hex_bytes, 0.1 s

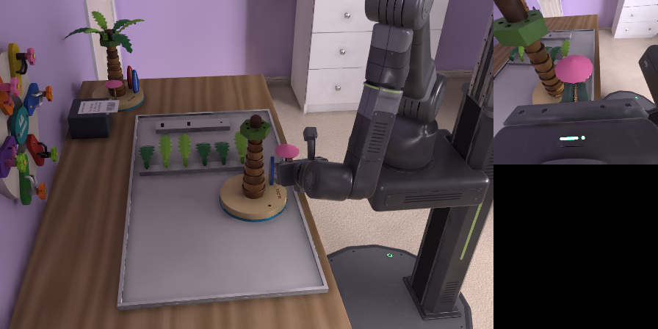R 107 706 1014, -27 44 86, 96 1 29, 4. Base. Camera 838, 1 57 82, 100 -2 0

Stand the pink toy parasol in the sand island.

737763813800800800FEF800800800
